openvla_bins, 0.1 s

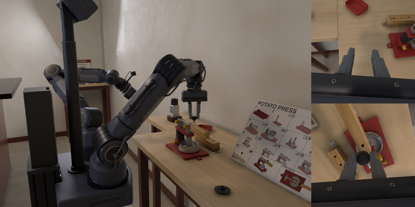R 179 59 1248, 2 98 20, -100 3 -4, 24. L -63 -12 1506, 76 58 28, 21 19 -96, 31. Base. Camera 500, -2 -98 -20

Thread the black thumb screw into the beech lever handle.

128 129 127 128 128 128 0 128 128 128 128 128 128 73 128 128 128
